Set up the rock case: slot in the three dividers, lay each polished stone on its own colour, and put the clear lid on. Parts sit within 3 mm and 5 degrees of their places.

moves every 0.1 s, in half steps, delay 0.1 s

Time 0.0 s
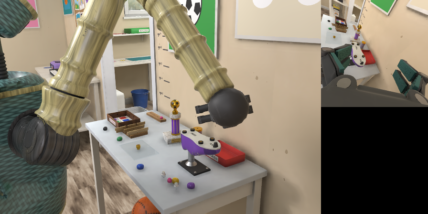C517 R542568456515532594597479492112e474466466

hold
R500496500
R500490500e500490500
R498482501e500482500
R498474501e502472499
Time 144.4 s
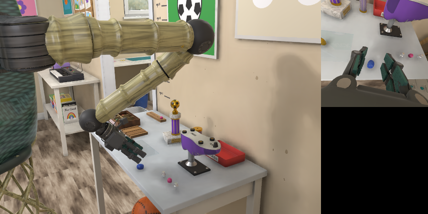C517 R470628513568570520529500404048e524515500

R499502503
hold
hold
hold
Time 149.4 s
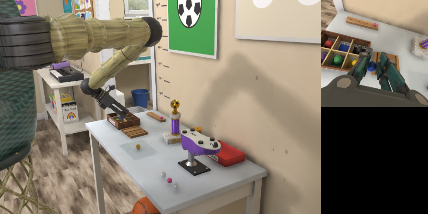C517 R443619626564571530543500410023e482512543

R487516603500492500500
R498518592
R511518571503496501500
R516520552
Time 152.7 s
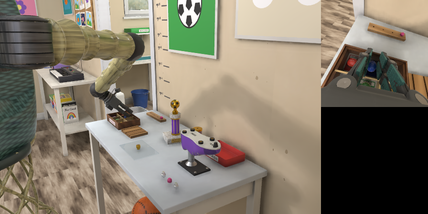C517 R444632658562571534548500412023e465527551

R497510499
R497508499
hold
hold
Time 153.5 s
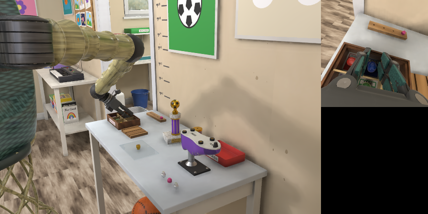C517 R444634658562571534548500412032e465528552

R499498498
R499490498500500500493
R497480499
R497466499
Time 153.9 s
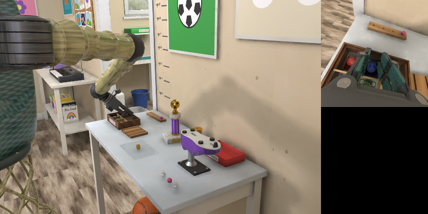C517 R444633658562571534548500412025e465528551

R497464499
R499474498
R499486498
R497492499
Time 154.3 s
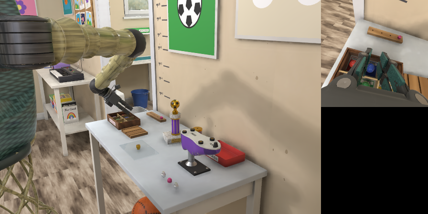C517 R444626658561571534548500413025e467523551

hold
hold
hold
hold
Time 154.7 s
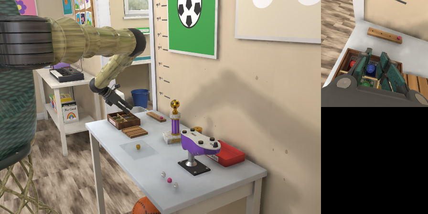C517 R444626658562571534548500412025e467522551

hold
R499490492501500497523
R503480481
R509474459500494500500
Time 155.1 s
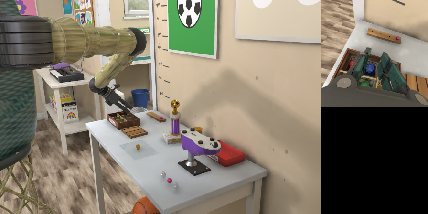C517 R444624657562570535549500413039e467522551

R513474434500488500500
R520476413500482500500
R522482399500480500500
R523486395500478500500
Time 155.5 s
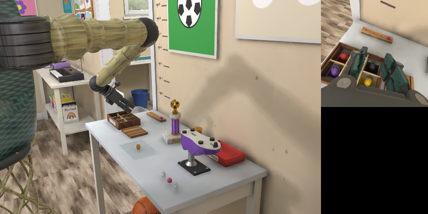C517 R448618641558570541558500418048e480513544

R522492393499478498500
R524494392499478498500
R524498392499478498500
R524500392500478500500
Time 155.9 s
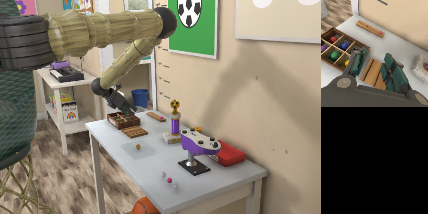C517 R453616618551569551571500430048e498504531

R522502393500478500500
R521504391499478498500
R522506393499478498500
R522510393500478500500e555494424
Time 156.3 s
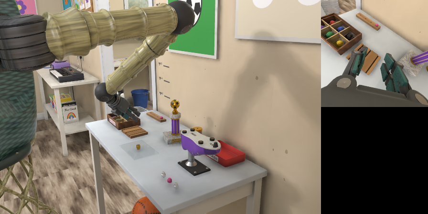C517 R458616594541569560582500443048e512500515

R522512393500478500500
R523516395499478498500
R520520398499480498500
R515524413500482500500
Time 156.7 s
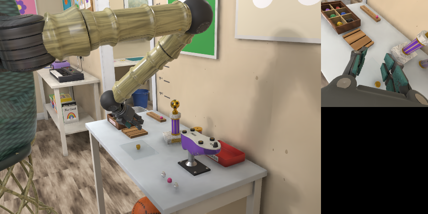C517 R463619571531568566591500458048e525499496

R511526434500486500500
R504530459
R497528484497498499500
R492520506
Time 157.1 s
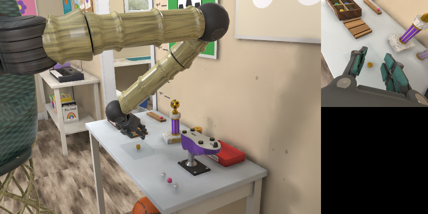C517 R467624555525568569594501465048e531503485

hold
R491500504499500498500
hold
hold
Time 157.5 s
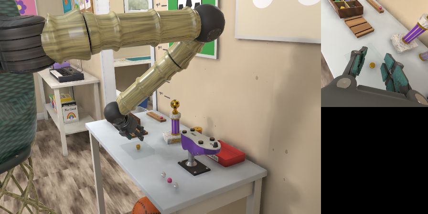C517 R465625557525568569594500466048e530504486

hold
hold
hold
hold
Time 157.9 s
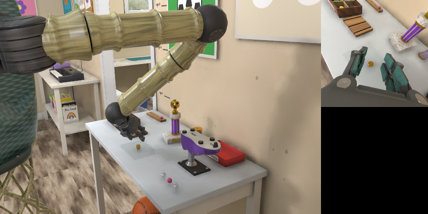C517 R467625556525568569594500466048e531504485

hold
R494502507
R495500504
R495502504
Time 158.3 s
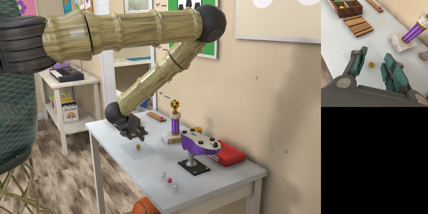C517 R466626557525568569594500466048e530504486

R496502506e507496482
R496502506
hold
hold
